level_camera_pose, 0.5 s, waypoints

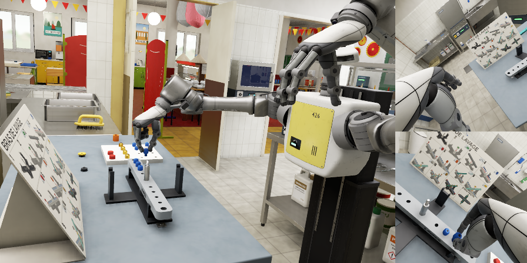R -151 314 1040, 1 100 1, -88 1 -47, 4, tips 16 35 134, 17 63 135, 7 49 68, -11 47 60. L 216 55 597, 0 100 0, 93 0 38, 104, tips 9 10 133, 25 -112 135, 7 -113 135, -11 -113 131. Base. Camera 440, 2 23 97, 100 -9 0
R462579510501600501412501453004t500500500i500500500m500500500r500500500 L554514399500600500593500538104t500500500i500500500m500500500r500500500 B500500500

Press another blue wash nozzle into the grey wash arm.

R463586495500600500411500454000t501520494i503481492m500499501r500499500
